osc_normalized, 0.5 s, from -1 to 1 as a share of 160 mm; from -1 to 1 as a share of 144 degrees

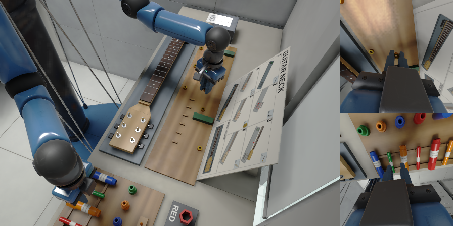R 373 -424 83, 0 0 -100, -1 -100 0, 23. L 584 78 61, 0 0 -100, 88 -48 0, 15. Base. Camera 631 -537 742, -16 55 -82, 94 33 3

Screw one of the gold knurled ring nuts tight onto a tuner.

[0.000, 0.000, 0.000, 0.000, 0.000, 0.000, 0.50, -0.423, -0.507, 0.184, 0.001, -0.001, 0.164, 0.99, 0.000, 0.000, 0.000]
